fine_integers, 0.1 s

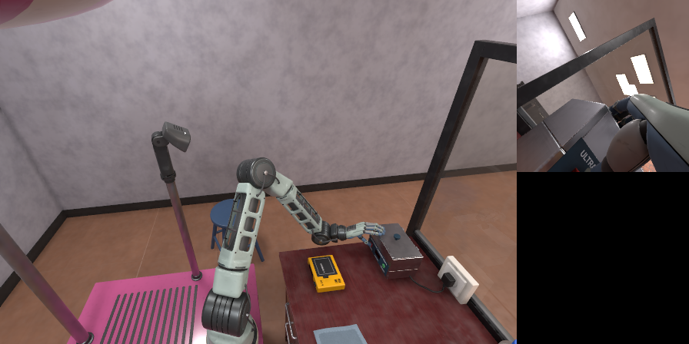R 871 145 88, 81 -41 -42, 46 -2 89, 75, tips 12 -2 105, 18 86 104, 3 84 105, -11 81 102, -24 79 90. Camera 353 -554 911, 6 84 -54, 99 -11 -5
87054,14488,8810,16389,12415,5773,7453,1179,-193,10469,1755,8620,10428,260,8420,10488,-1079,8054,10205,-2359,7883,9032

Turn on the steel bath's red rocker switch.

87430,14449,8420,16320,12322,5884,5949,1390,479,10567,1785,7797,10598,290,8004,10518,-1060,7834,10232,-2355,7893,9068
